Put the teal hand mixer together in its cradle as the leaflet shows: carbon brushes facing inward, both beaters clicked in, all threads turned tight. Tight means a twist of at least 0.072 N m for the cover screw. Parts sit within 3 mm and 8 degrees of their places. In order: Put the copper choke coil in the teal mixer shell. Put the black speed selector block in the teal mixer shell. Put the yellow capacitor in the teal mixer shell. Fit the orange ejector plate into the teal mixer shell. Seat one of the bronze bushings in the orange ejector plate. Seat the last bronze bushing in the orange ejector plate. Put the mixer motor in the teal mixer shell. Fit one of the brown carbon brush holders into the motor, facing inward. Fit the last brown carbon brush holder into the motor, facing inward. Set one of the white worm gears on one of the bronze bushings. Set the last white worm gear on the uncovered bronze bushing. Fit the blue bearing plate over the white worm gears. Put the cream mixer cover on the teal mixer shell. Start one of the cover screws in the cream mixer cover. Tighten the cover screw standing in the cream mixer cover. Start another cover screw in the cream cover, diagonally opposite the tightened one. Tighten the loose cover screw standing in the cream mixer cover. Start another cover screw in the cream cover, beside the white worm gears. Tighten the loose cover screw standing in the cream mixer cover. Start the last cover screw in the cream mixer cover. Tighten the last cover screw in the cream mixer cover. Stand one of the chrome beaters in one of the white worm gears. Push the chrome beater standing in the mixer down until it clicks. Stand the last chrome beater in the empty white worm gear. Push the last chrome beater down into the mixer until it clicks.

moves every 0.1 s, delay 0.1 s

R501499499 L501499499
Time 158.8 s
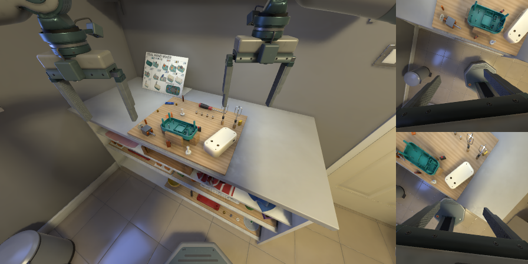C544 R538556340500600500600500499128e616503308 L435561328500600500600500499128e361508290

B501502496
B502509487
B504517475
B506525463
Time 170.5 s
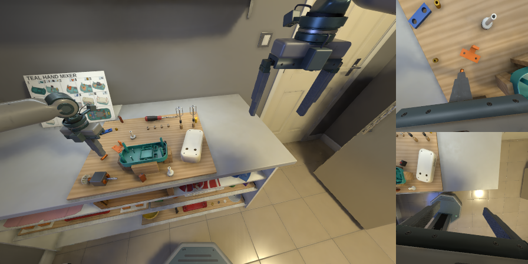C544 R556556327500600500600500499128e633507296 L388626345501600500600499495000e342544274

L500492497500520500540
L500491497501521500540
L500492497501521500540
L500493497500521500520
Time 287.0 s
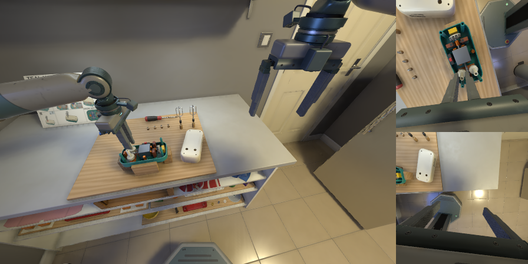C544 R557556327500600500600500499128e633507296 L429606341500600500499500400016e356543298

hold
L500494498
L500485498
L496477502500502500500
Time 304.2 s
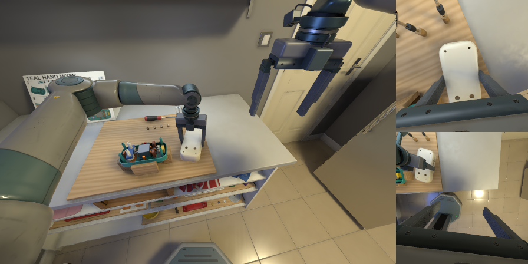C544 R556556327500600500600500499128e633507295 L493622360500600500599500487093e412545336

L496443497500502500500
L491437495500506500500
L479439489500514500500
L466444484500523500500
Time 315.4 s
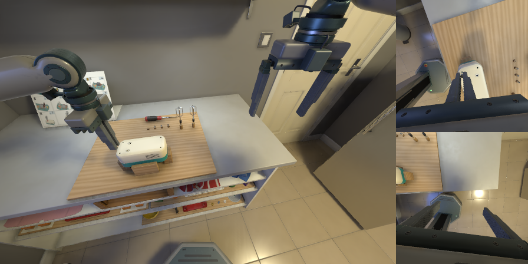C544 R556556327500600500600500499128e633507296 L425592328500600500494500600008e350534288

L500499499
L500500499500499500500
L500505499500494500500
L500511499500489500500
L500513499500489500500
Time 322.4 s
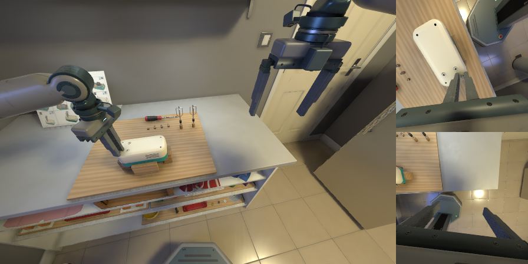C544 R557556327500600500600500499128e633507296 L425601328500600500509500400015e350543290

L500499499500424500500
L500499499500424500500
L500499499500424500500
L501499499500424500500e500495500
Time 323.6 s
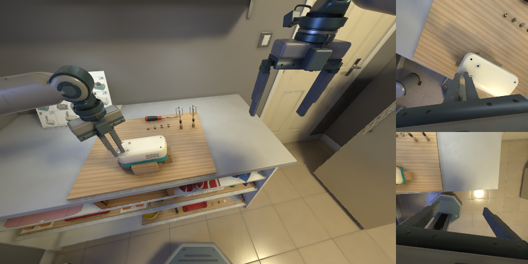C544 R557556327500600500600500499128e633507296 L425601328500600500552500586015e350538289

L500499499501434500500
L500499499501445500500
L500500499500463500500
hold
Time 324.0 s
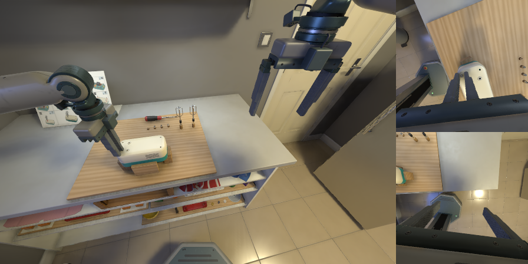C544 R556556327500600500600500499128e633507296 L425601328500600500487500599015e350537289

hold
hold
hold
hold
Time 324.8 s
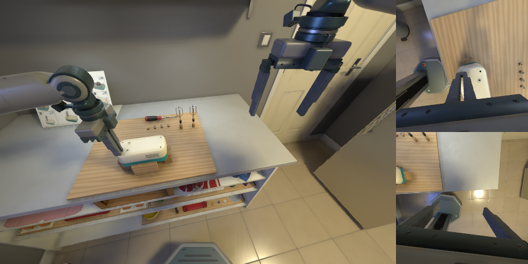C544 R556556327500600500600500499128e633507296 L425601328500600500510500600008e350538289

L500499499500567500500
L500499499500573500500
L500499499500575500500e501503502
L500499499500575500500
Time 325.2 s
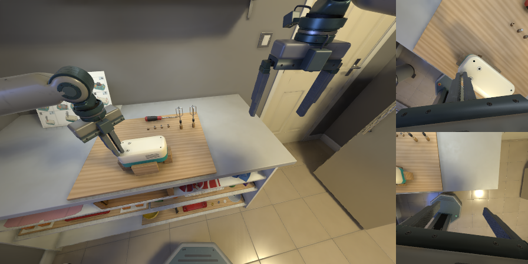C544 R557556327500600500600500499128e633507296 L425601328500600500578500563008e350539289

L500499499500575500500
L500499499500576500500
L500499499500576500500
L500499499500576500500e501503502
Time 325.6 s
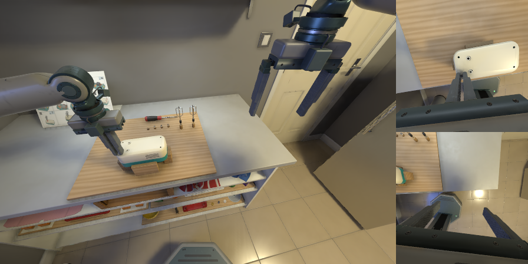C544 R556556327500600500600500499128e633507296 L425601328500600500599500485008e350541289

L500499499500576500500
L500499499500576500500
L500499499500576500500
L500499499500576500500e500505502
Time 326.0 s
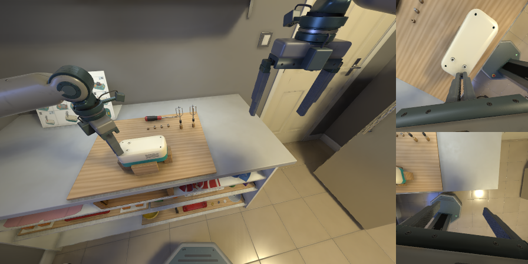C544 R556556327500600500600500499128e633507296 L425601328500600500563500422008e350542290

L500499499500576500500
L500499499501576500500
L500499499501576500500e502502502
L500499499500575500500
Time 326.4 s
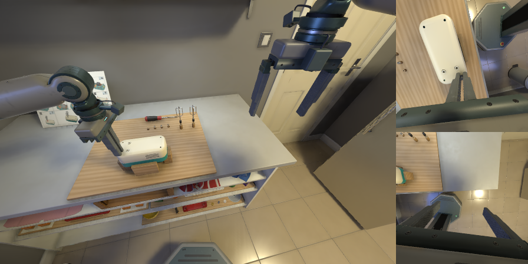C544 R556556327500600500600500499128e633507296 L425601328500600500474500403008e350544290

L500499499500575500500
L500499499500576500500
L500499499500576500500
L500499499500576500500e501504502
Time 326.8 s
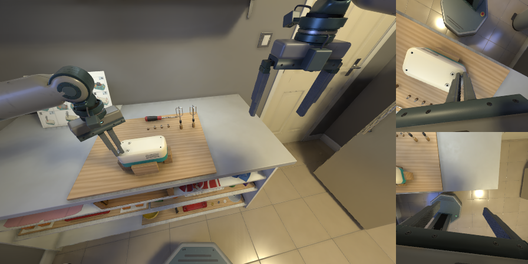C544 R556556327500600500600500499128e633507296 L425601328500600500416500445008e350545290

L500499499500576500500
L500499499500576500500
L500499499500576500500
L500499499500574500500e501503502
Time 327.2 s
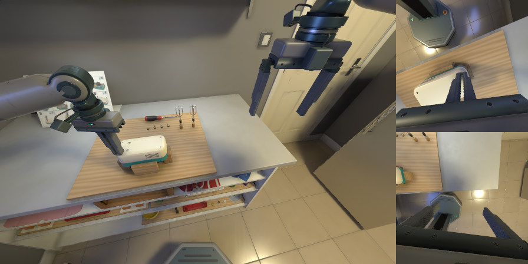C544 R556556327500600500600500499128e633507296 L425601328500600500406500535008e350546291

L501499499500566500500
L501499499500555500500
L500499499500537500500
hold
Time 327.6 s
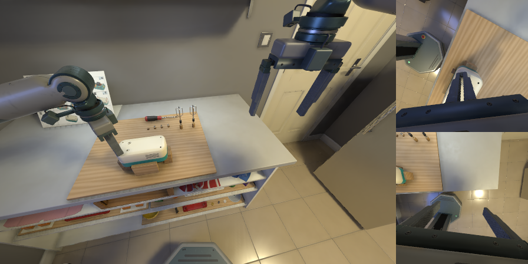C544 R556556327500600500600500499128e633507296 L425601328500600500440500580008e350547291

hold
hold
hold
hold
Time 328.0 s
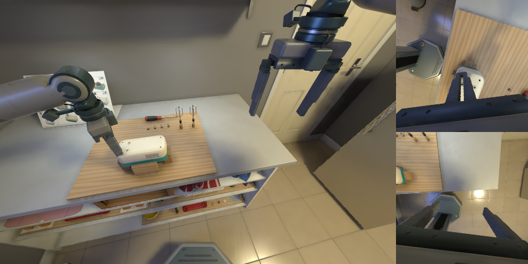C544 R556556327500600500600500499128e633507296 L425601328500600500444500583008e350548291

L501498499500491500510
L501498499500479500507
L501499499501461500500
L500499499501444500500e501496500
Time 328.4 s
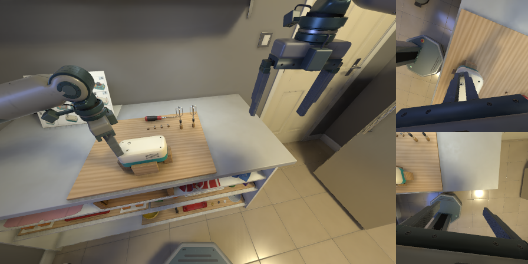C544 R557556327500600500600500499128e633507296 L425601328500600500429500570015e350547291

L500499499500433500500
L500499499500427500500
L500499499500425500500e499495499
L500499498500424500500
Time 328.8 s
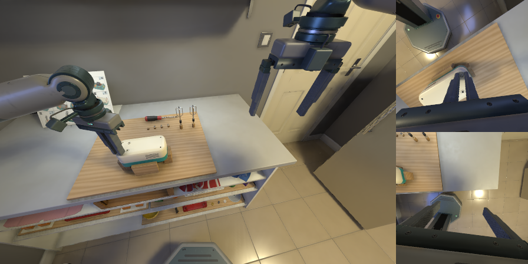C544 R557556327500600500600500499128e633507296 L425601328500600500400500502015e350546290

L500499498500424500500
L501499498500424500500
L501499499500424500500e502494501
L501499499500424500500
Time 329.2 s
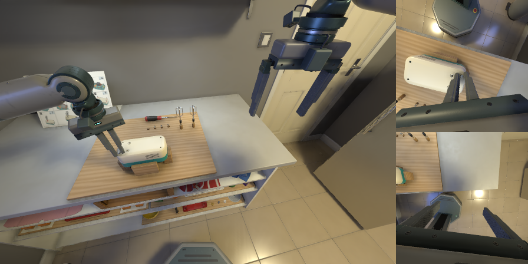C544 R557556327500600500600500499128e633507296 L425601328500600500432500427015e350545290

L500499499500425500500
L500499499500425500500
L500499499500424500500e500496500
L500499499500424500500
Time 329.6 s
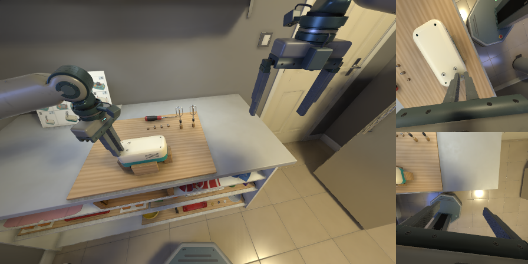C544 R556556327500600500600500499128e633507296 L425601328500600500508500400015e350543290

L500499499500424500500
L501499499500424500500e500495500
L501499499500424500500
L501499499500424500500
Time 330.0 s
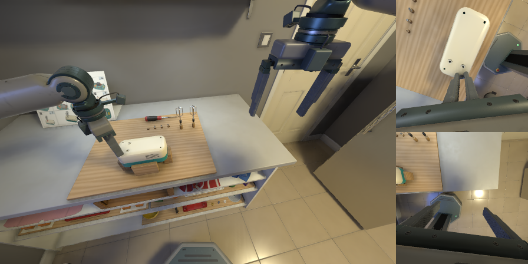C544 R557556327500600500600500499128e633507296 L425601328500600500580500440015e350542289

L500499499500424500500e501493500
L500499499500424500500
L500499499500424500500
L501499499500425499500
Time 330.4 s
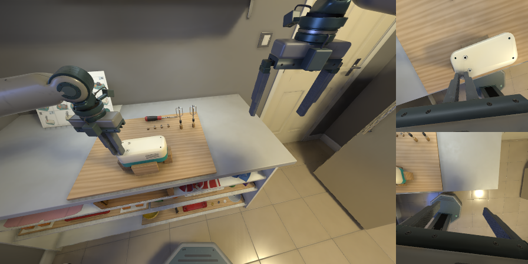C544 R556556327500600500600500499128e633507296 L425601328500600500596500529015e350540289

L501499499500425499500e501496500
L500499499500424500500
L500499499500424500500
L500499499500426500500e501494500
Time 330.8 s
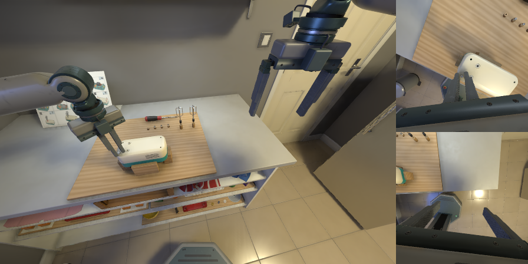C544 R556556327500600500600500499128e633507296 L425601328500600500543500591015e350539289

L500499499500434500500
L500499499500445500500
L501499499500463500500
hold
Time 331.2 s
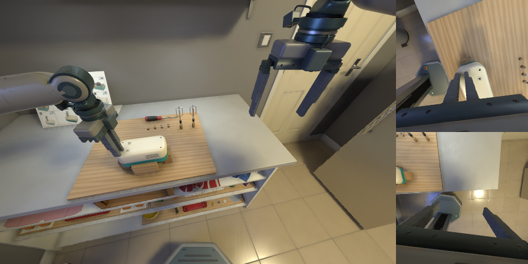C544 R556556327500600500600500499128e633507296 L425601328500600500487500599015e350537289

hold
hold
hold
hold
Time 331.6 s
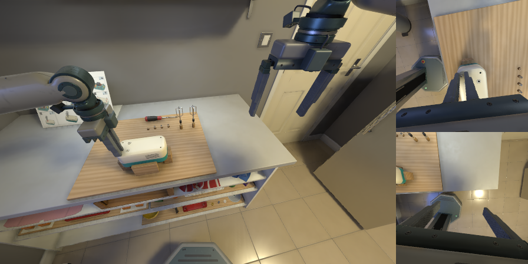C544 R556556327500600500600500499128e633507296 L425601328500600500483500599015e350537289

L500499499501509500485
L500499499500521500500
L500499499500540500500
L500499499500556500500e500503501
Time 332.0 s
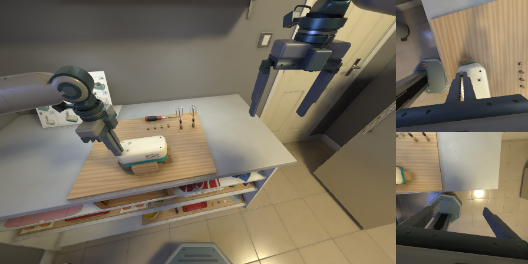C544 R556556327500600500600500499128e633507296 L425601328500600500510500600008e350538289

L500499499500567500500
L500499499500572500500
L500499499500575500500
L500499499500575500500e501503502
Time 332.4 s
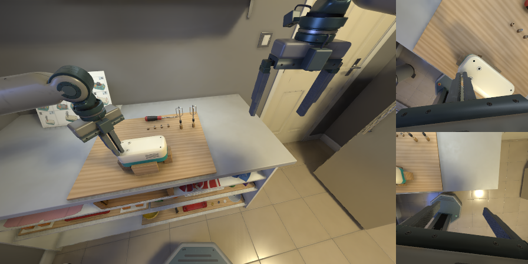C544 R557556327500600500600500499128e633507296 L425601328500600500571500571008e350539289

L500499499500576500500
L500499499500576500500
L500499499500576500500
L500499499501576500500e501505502
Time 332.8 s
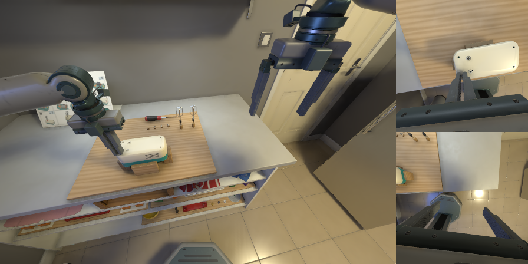C544 R556556327500600500600500499128e633507296 L425601328500600500600500495008e350541289

L501499499501576500500
L501499499501576500500
L501499499501576500500e501504502
L501499499500576500500
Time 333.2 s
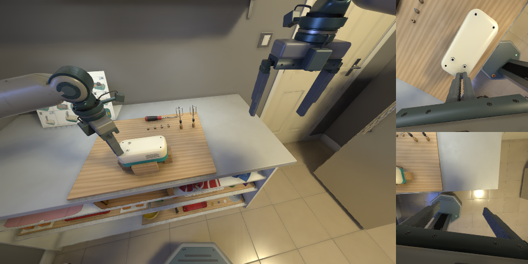C544 R557556327500600500600500499128e633507296 L425601328500600500563500422008e350543289

L501499499500576500500
L501499499500575500500e500504502
L501499499501576500500
L501499499501576500500
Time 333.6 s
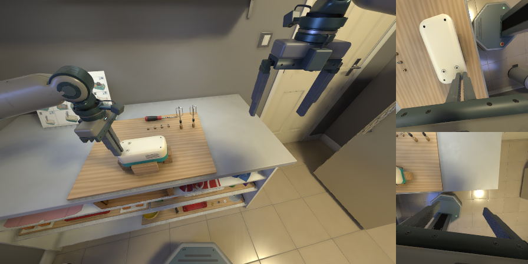C544 R557556327500600500600500499128e633507296 L425601328500600500474500403008e350544290

L501499499501576500500e500504501
L501499499500576500500
L501499499500576500500
L501499499500576500500
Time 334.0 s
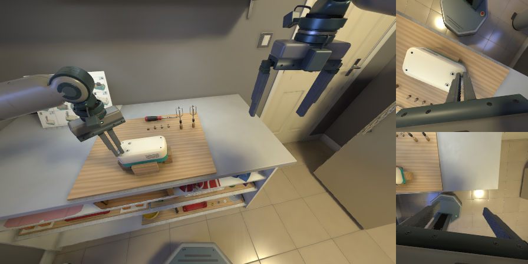C544 R557556327500600500600500499128e633507296 L425602328500600500411500454008e350545290

L501499499500575500500e501503502
L501499499500575500500
L501499499500576500500
L500499499500575500500
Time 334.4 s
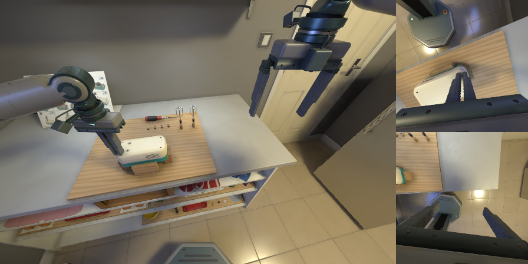C544 R557556327500600500600500499128e633507296 L425601328500600500406500535008e350546291

L500499499500567500500e500505501
L500499499500555500500
L500499499500536500500
L500499499500520500500
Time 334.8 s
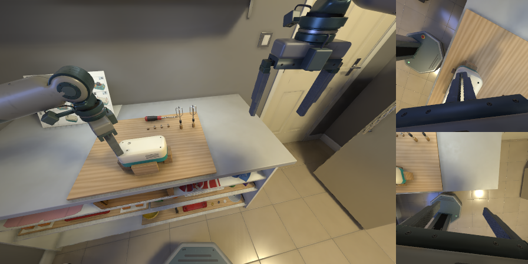C544 R556556327500600500600500499128e633507296 L425601328500600500438500578008e350548291

hold
hold
hold
hold
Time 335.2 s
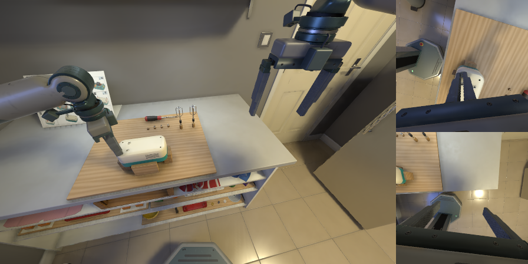C544 R556556327500600500600500499128e633507296 L425601328500600500444500583008e350548291

L500499499500490500510
L500499499500479500507
L500499499500460500500e500496500
L500499499500444500500
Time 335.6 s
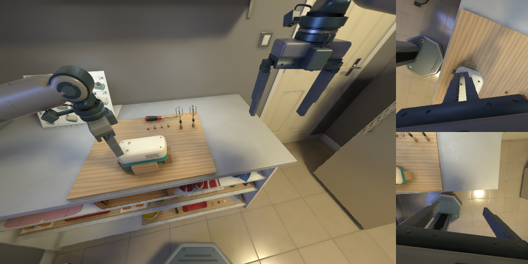C544 R556556327500600500600500499128e633507296 L425601328500600500429500570015e350548291

L501499499500432500500
L500499498500427500500
L500499498500425500500e500494499
L500499499500425500500
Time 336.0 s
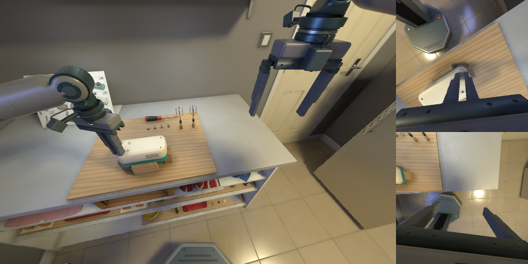C544 R556556327500600500600500499128e633507296 L425601328500600500400500501015e350546290

L501499499500425500500
L501499499500424500500
L501499499500424500500e500496500
L500499499500424500500
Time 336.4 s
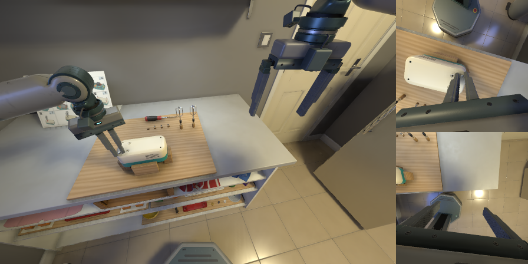C544 R557556327500600500600500499128e633507296 L425601328500600500432500427015e350545290

L500499499500424500500
L500499499500424500500e501494500
L500499499500424500500
L500499499500424500500
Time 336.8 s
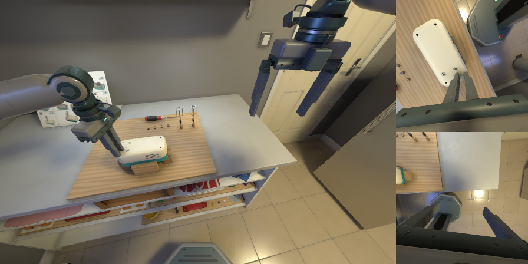C544 R557556327500600500600500499128e633507296 L425601328500600500509500400015e349543289

L501499499500424500500
L501499499500424500500e501495501
L501499499500425500500
L500499498499425500500
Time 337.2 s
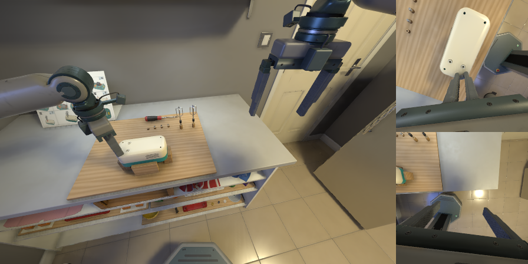C544 R556556327500600500600500499128e633507296 L425601328500600500586500448015e350542289

L500499498500424500500
L500499499500424500500e501493500
L500499499500424500500
L501499499500424500500
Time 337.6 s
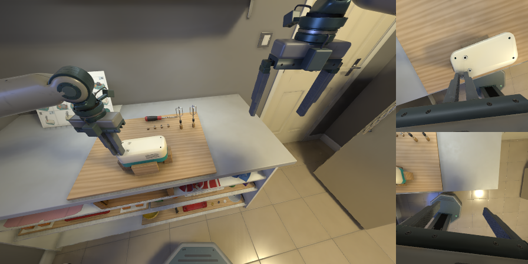C544 R556556327500600500600500499128e633507296 L425601328500600500598500519015e350540289

L501499499500424499500
L501499499500424500500
L500499499500424500500e500494499
L500499499500426500500
